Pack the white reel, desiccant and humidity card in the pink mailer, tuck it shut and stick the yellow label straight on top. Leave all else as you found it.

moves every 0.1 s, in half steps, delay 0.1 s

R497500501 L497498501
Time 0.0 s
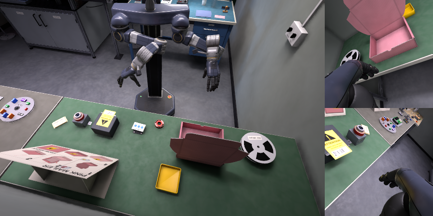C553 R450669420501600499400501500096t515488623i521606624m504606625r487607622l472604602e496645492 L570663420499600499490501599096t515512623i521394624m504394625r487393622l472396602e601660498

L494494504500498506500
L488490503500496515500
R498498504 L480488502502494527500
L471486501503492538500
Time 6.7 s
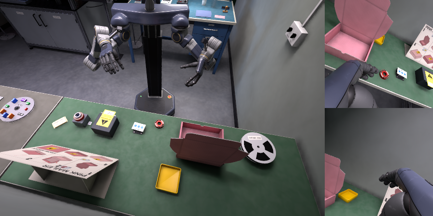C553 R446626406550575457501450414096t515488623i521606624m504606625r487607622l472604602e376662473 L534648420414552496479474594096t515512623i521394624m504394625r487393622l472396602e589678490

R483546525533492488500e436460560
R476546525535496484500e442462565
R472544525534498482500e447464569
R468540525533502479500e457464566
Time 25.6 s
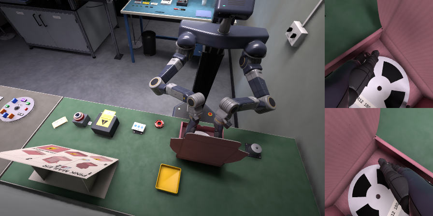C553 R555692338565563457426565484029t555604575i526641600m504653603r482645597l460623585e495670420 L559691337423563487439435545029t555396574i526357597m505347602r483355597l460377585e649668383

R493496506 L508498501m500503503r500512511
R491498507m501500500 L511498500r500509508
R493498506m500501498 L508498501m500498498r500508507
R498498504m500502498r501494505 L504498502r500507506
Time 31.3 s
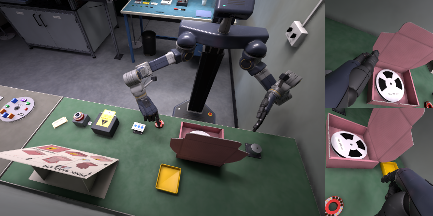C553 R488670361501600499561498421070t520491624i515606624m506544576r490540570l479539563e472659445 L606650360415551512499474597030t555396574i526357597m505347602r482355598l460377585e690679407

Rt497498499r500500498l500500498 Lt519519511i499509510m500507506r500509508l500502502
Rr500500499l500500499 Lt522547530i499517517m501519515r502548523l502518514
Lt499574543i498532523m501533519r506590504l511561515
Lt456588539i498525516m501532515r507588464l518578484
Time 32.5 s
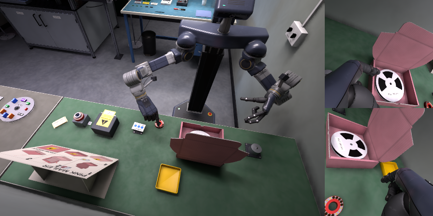C553 R487670361501600499561499421073t515487623i515606624m506543574r490540566l479539560e469659445 L605650360415551512499474597096t515513622i523399626m507394625r490460566l479461560e688679408

L492498503 B503470501
B504462501
B505456500
B505451500
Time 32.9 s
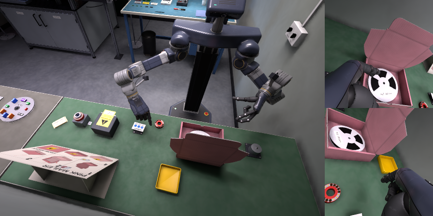C553 R473670362501600499561499421073t515487623i515606624m506543574r490540566l479539560e453659447 L590650362415551512498474597096t515512622i523399626m507394625r490460566l478461560e672679409

B506446501
B506441501
B507437501
B507434501
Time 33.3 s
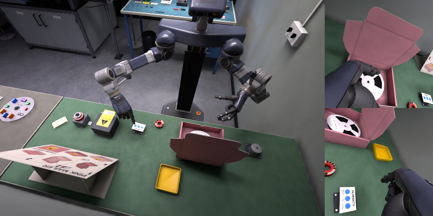C553 R449670364501600499562499421073t515487623i515606624m506543574r490540566l479539560e428659449 L566650364415551512498474597096t515512623i523399626m507394625r490460566l478461560e647679412

B507432501
B507431501
B508430501
B508430501
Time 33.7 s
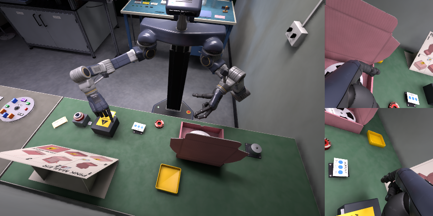C553 R419670367501600499562499421073t515487623i515606624m506543574r490540566l479539560e398659451 L537650367415551512498474597096t515512623i523399626m507394625r490460566l478461560e617679415

B507432501
B507434501
B507437501
B506441501
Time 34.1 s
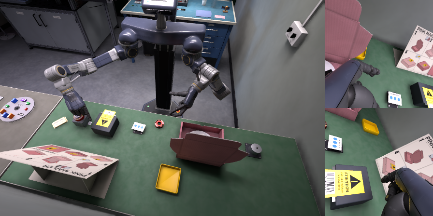C553 R389670369501600499562498422073t515487623i515606624m506543574r490540566l479539560e369659454 L507650370415551512498474597096t515512623i523399626m507394625r490460566l478461560e588679418

B505445501
B505450500
B505456500
B504463500
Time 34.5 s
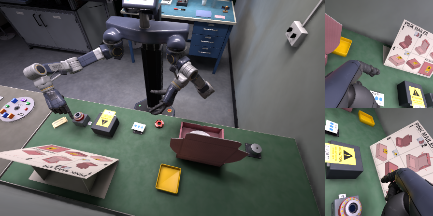C553 R366670371501600499562498422073t515487623i515606624m506543574r490540566l479539560e347659456 L484650372415552511497474597096t515512623i523399626m507394625r490460566l478461560e566679420

B503470501
B503477501
B502485500
B501492500
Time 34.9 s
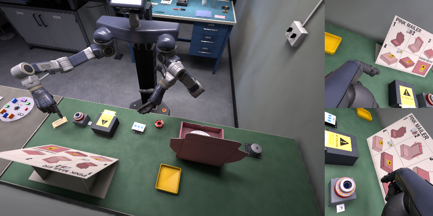C553 R354670372501600499562498422073t515487623i515606624m506543574r490540566l479539560e337659456 L472650373415552511497474597096t515512623i523399626m507394625r490460566l478461560e556679422

hold
hold
hold
hold
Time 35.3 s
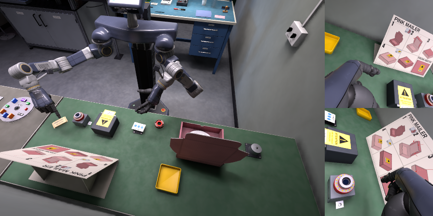C553 R353670372501600499562499422073t515487623i515606624m506543574r490540566l479539560e336659456 L471650373415551511497474597096t515512623i523399626m507394625r490460566l478461560e555679422

hold
R476510505t500511502i500496502
R454524511i500489502
R435536516500498500500i500489501
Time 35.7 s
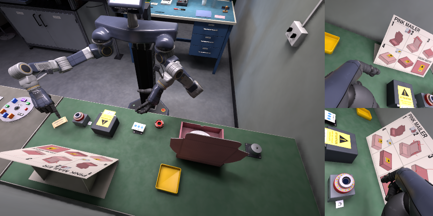C553 R350672372501600499562499422065t515493624i515602625m506543574r490540566l479539560e336660457 L471650373415551511497474597096t515512623i523398626m507394625r490460566l478461560e555679422

R428546515t500505500i500494500
R444558513t500504500i500496500
R466566507t500504500e501526513
R485568505t500503500i500495500l500500499e503528512
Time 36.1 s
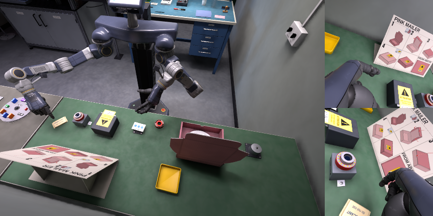C553 R337683375501600499563498422052t516501625i515592625m506543574r490540566l479539560e336665461 L471650373415551511497474597096t515512623i523398626m507394625r490460566l478461560e555679421

R497564501i500499500
R504560502t500504500i500496500m500500499
R504558502t499500500i500501500m500501500
R502548501m500500501l500500501
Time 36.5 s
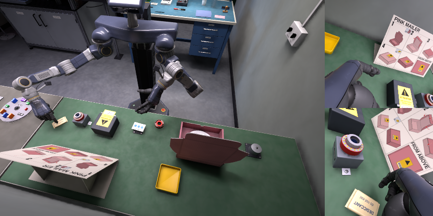C553 R336697375501600499563499422047t515504625i515588626m506543574r490540566l478539559e337672463 L471650373415551511497474597096t515512623i523398626m507394625r490460566l478461560e555679422

R501538503m500500501
R501532503t500499500
R501530503
R502518501
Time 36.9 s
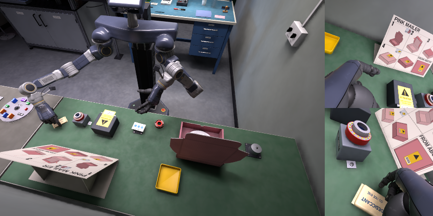C553 R336706375501600499563499422049t515503625i515590625m506544575r490540566l478539560e339677464 L471650373415551511497474597096t515512623i523398626m507394625r490460566l478461560e555679422

hold
hold
Rt500508500i500492500
Rt500511500i500488500
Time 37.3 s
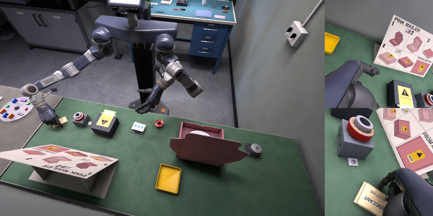C553 R336707375501600499563499422049t515503624i515588626m506544575r490540566l478539560e339677464 L471650373415551511497474597096t515512623i523398626m507394625r490460566l478461560e555679422

Rt500512500i500489500
Rt500512500i500488500
Rt500511500i500490500
R502502501t500511500i500495500
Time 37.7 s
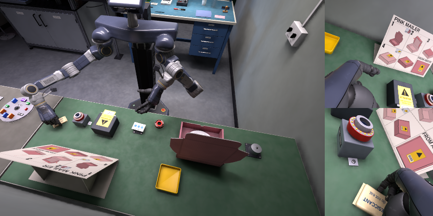C553 R336707375501600499563499422033t515512625i515575626m506544575r490540566l478539560e339677464 L471650373415551511497474597096t515512623i523398626m507394625r490460566l478461560e555679422

Rt500499500
Rt501504500i501493499m500500498r500500499l501500499
Rt501507499i501489498m500500497r500500497l501500497
Ri501491498m500500497
Rt501510499i501491498m500500497r500500497l501500497
Rm500500497r500500497l501501497
Rm500500497r500500497
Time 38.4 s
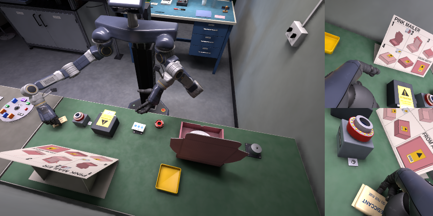C553 R336707375501600499563499422032t515512624i516572625m506544571r490540562l479539556e339677463 L471650373415551511497474597096t515512622i523398625m507394625r490460566l478461560e555679422

Rm500500497r500500497l500500498
Rm500500497r500501497l500500498
R501494503
R501480503m500500497r500501498l500501498
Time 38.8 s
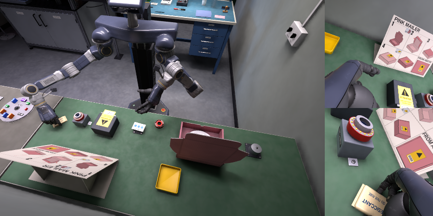C553 R336707375501600499563499422032t515512624i516572625m506544567r490540558l479540553e339677463 L471650373415551511497474597096t515512622i523398625m507394625r490460566l478461560e555679422

R500454500e489474495
R502428501e485460494
R503410503i500491499m500501498r499501499l500501499
R507398503
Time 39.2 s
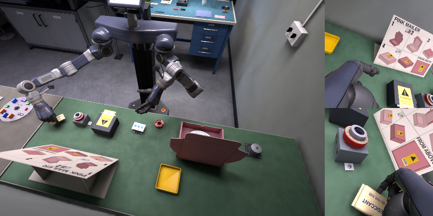C553 R336696375501600499563499422032t515512624i516572625m506544564r490541557l479541552e336669462 L471650373415551511497474597096t515512622i523398625m507394625r490460566l478461560e555679422

R523400501
R548408499r500502499
R561426500e497468486
R558446501e498474488
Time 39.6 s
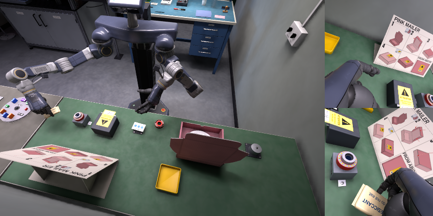C553 R343676375501600499563498422032t515512624i515572626m506545563r490543556l478542551e335661459 L471650373415551511497474597096t515512622i524398625m507394625r490460566l478461560e555679422

R542466503
R521486502
hold
hold
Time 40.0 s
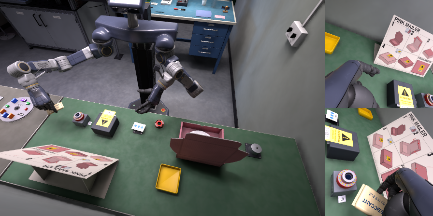C553 R350670375501600499563499422032t515512624i515572626m506545563r490543556l478542551e335659458 L471650373415551511497474597096t515512622i524398625m507394625r490460566l478461560e555679422

R499498502
B500502500
Rt500510499 B499507500
B498515500
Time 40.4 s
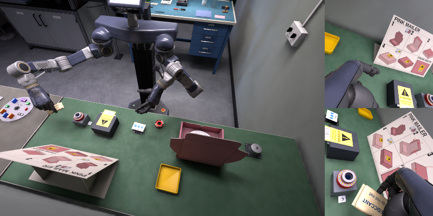C553 R350670375501600499563498422032t515512624i515572626m506545563r490543556l478542551e336659458 L471650373415552511497474597096t515512622i524397625m507394625r490460566l478461560e556679421

B498523500
B497531500
B496538500
B495544499
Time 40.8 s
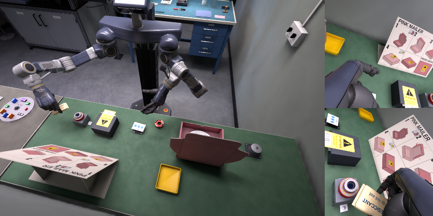C553 R361670374501600499563498422032t515512624i514572626m506545563r490543556l478542551e349659457 L482650372415552511497474597096t515512622i524397625m507394625r490460566l478461560e569679421

B495549499
B494555499
Rt499509499i502490498 B494560500
B493564500
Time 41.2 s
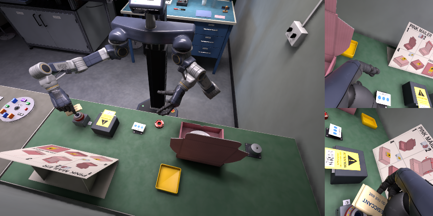C553 R383670372501600499563498422032t515512624i515572626m506545563r490543556l478542551e373659455 L504650370415552511497474597096t515512622i524397625m507394625r490460566l478461560e592679418

B493567499
R504498502 B493569499
B493570499
B492571499
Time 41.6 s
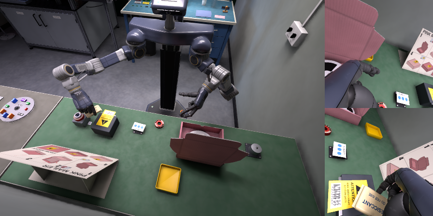C553 R413670369501600499563499422032t514512624i516572626m506545563r490543556l478542551e402659453 L534650367415551512498474597096t515512622i524397625m507394625r490460566l478461560e622679415

B492570499
B493569500
Rt502510499i501491498 B494567500
B494564499
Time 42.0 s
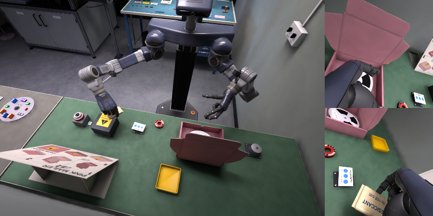C553 R443670367501600499563499422032t514512624i516572626m506545563r490543556l478542551e433659450 L565650365415551512498474597096t515512622i524397625m507394625r490460566l478461560e652679412

B494559499
B494554500
B494549500
B495543499
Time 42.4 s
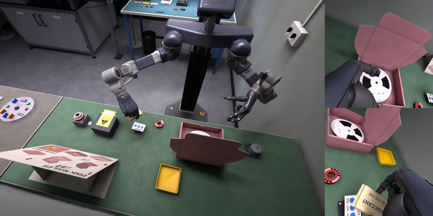C553 R469670364501600499562499422032t515512624i516572625m506545563r490543556l478542551e457659448 L590650362415551512498474597096t515512622i524397625m507394625r490460566l478461560e676679410

B496537499
B497530500
B498522500
B499514500
